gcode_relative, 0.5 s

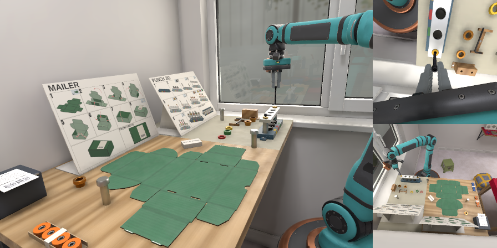R 361 -271 189, 0 0 -100, 95 32 -1, 12. Camera 228 881 331, 46 -85 -27, -89 -46 -7

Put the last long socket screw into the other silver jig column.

G91 G1 X0.3 Y-0.3 Z-19.5 A0.0 B0.0 C0.0 S0.0
